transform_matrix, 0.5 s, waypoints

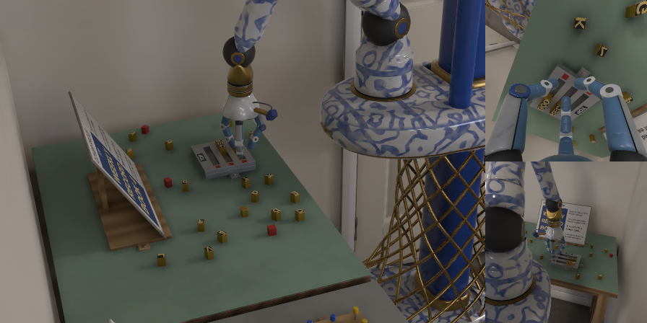R 421 -30 68, 0 -6 -100, 100 9 0, 30, tips 0 -23 147, 20 12 146, -20 11 147. Base. Camera 915 1582 990, -25 -83 -50, -95 32 -5
matrix: -0.089 0.996 0.002 0.421 0.994 0.089 -0.059 -0.030 -0.059 -0.004 -0.998 0.068; gripper: 0.030; thumb: 0.000 -0.023 0.147; index: 0.020 0.012 0.146; middle: -0.020 0.011 0.147
base: 0.000 0.000 0.000

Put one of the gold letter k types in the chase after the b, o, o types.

matrix: -0.849 0.529 0.004 0.405 0.528 0.848 -0.031 0.006 -0.020 -0.025 -1.000 0.068; gripper: 0.031
